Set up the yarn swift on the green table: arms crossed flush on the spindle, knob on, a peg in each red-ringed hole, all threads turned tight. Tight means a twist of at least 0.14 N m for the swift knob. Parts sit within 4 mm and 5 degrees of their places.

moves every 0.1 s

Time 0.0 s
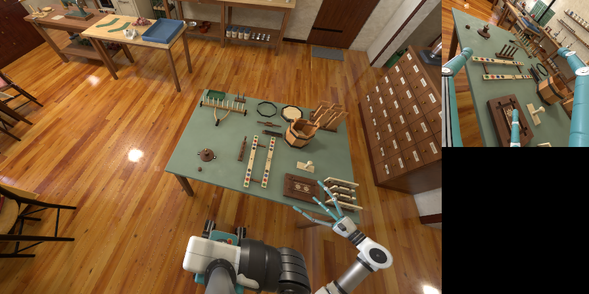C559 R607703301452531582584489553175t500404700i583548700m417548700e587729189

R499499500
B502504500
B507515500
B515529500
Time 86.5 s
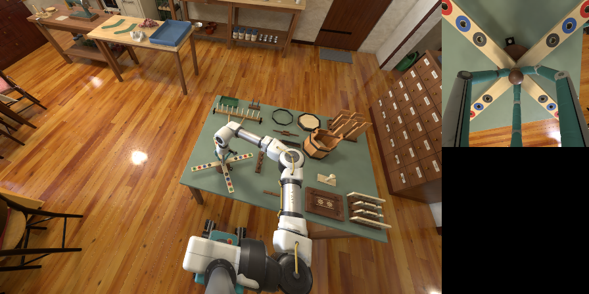C559 R500749373500600499413499451023t500483698i517507699m487512699e571655323

R499498498500511500500
R499498499500509500500i467490486m526475486
R499498499500508500500
R499498499500508500500i466492486m524473486
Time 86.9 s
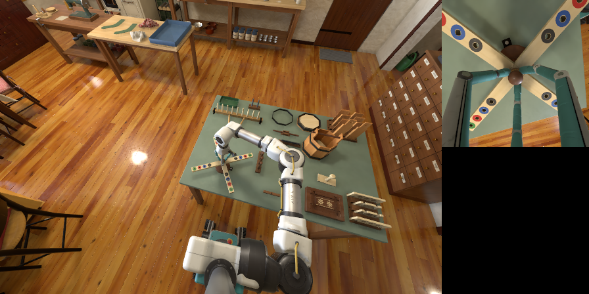C559 R500749373500600499408499461023t500483698i517505698m487513699e571655324

R499498499500508499500i465493487m524472486
R499498499500509500500i465495487m523471486
R499498500500509500500
R499498500500509500500i465496486m523470485
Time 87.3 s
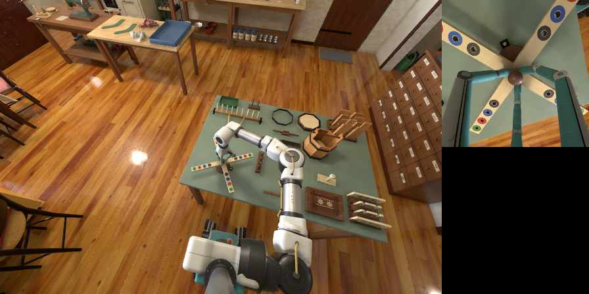C559 R500749373500600498405499470023t500483698i517505698m487513699e571655324

R499498500500509499500i465497486m523469485
R499499499500500500500i464497486m522468485
hold
hold
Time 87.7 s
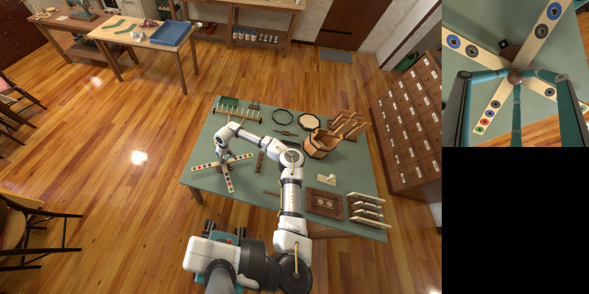C559 R499749373499600498404499474023t500482698i512512698m486512699e571655324

Ri477484489m522469485
Rt500526491i510484503m528476485
R499498498500500500500t500524492i505481501m523504494
hold
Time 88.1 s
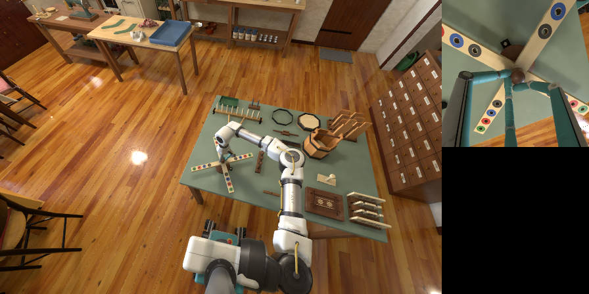C559 R500749373499600499404499473020t500486697i482511688m494488692e571655323

Ri504480499m523503493
R498500497t500525491i503479498m524501492
Ri503479498
Ri504484499m524499492
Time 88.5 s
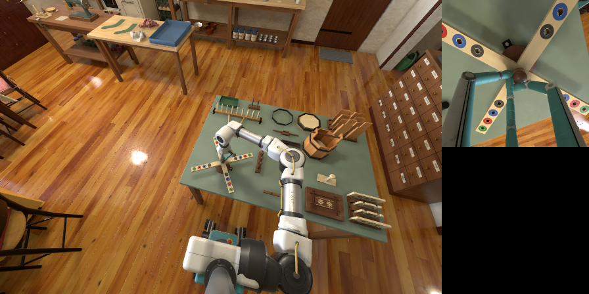C559 R501749374500600499404499473016t500489697i480507687m494490693e571655323

Rt500524491i502487499m523496492
R495500495500499500500t500518493i505489500m519500494
R493500494501499500500t500504498i519497506m504509500
R492500493t500488501i534506511m487519505
Rt500484502i540509512m482522506
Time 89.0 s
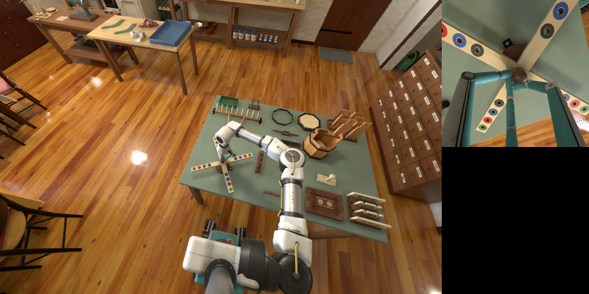C559 R500749374500600500404500473017t500487698i482507688m493491693e570655323

R494500491i544511512
Ri544507509m492512502
Rt500499500i523499502m499504500
Ri501496500
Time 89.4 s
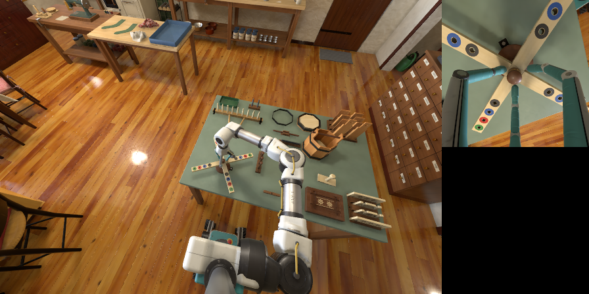C559 R499749373500600500404500472045t500473700i528517700m476513700e572655324

Rt500501500i492495499m501500500
Ri490497499
Ri495499499
hold
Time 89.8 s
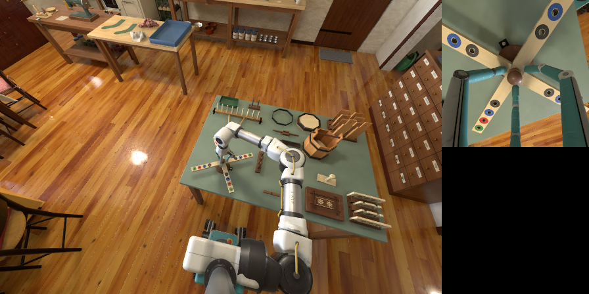C559 R499749373500600500404500472040t500474700i523513700m477514699e571655324

Rt500504500i497499500m502498500
R499499499500501499500t500506500i496498500m504497500
R499499499500502499500i496498500
R499499499500503500500t500506500i496498500m504498500
R498499499500504500500t500501500i496498500m504498500
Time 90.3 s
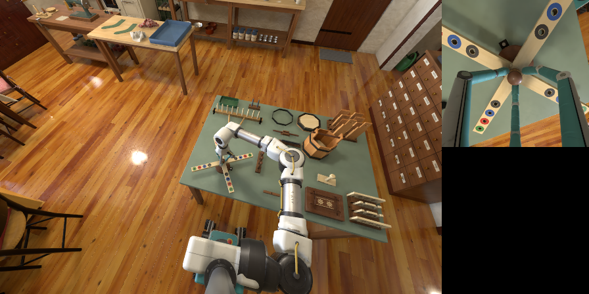C559 R499749372500600500404500474029t500480700i518511699m481511699e571655324

R498499499500505500500i496498500m504498500
R498499499500506500500i496498500m500499500
R499499499500508500500i496497500m499500500
R499499499500509500500t500508498i493496498m508495498
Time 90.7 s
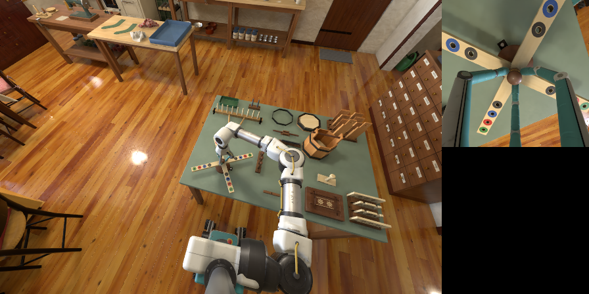C559 R499749372500600500402500479027t500479700i516509700m482510700e571655324

R499499499500510500500t500515495i485492494m518490494
R499499500500510500500t500517494i482490492m520488492
R499499499500510500500
R499498499500510500500m517487493
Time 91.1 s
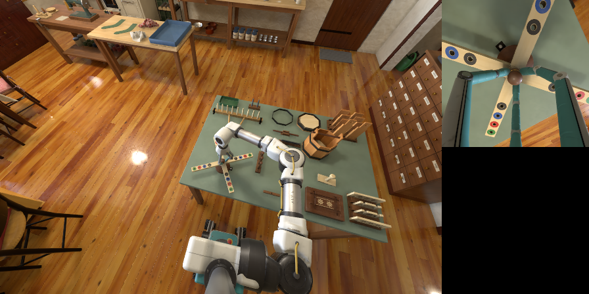C559 R499749372500600499400500490024t500481699i515508699m484511699e571655324

R498498499500510500500t500517494i478490491m519485492
R498498499500510500500t500519494i475489490m521483491
R498498498500511500500t500521493i472489488m522481489
R498498499500510500500m522480489
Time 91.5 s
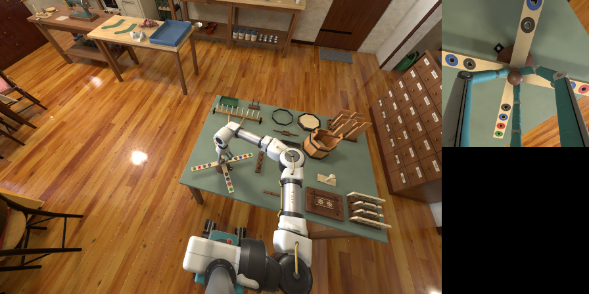C559 R499749372500600499400500502023t500481699i516506699m485512699e571655324

R499498499500508500500i472491489m522479489
R499498500500506499500i473492489m522478489
hold
R499498500500504500500i473493489m521476489
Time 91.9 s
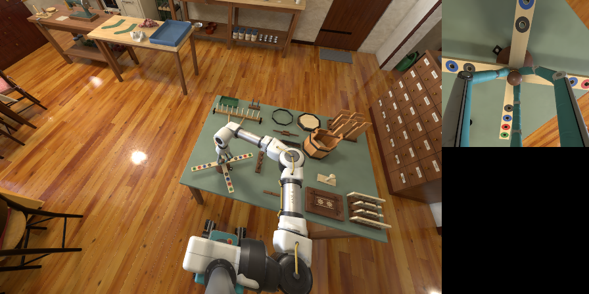C559 R499749372500600499401500511023t500482699i515505699m485512699e570655324

R499498500500504500500
R499498500500505500500i472495489m520475489
R499498500500506500500
R499498500501508500500i471496489m519474488
